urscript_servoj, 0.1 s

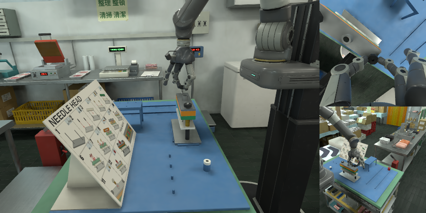R joints -42 19 -52 133 -143 -43 -144, 440 -37 212, 2 0 -100, 58 -81 1, 25, tips 0 -25 175, 30 94 176, 0 23 178, -30 95 176. Torso joints 884. Base. Camera 541 902 458, 1 -94 -35, -100 0 -3
servoj([-0.7330, 0.3271, -0.9076, 2.3240, -2.5042, -0.7436, -2.5088])
rq_move(214)
set_thumb([0.000, -0.025, 0.175])
set_index([0.030, 0.094, 0.176])
set_middle([0.000, 0.023, 0.178])
set_ring([-0.030, 0.095, 0.176])
set_torso([0.884])
set_base([0.000, 0.000, 0.0000])

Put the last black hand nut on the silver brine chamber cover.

servoj([-0.7189, 0.3392, -0.8930, 2.3259, -2.4902, -0.7321, -2.5270])
rq_move(238)
set_thumb([0.000, -0.018, 0.173])
set_middle([0.000, 0.012, 0.175])
set_ring([-0.030, 0.094, 0.176])
set_base([0.000, 0.000, 0.0001])
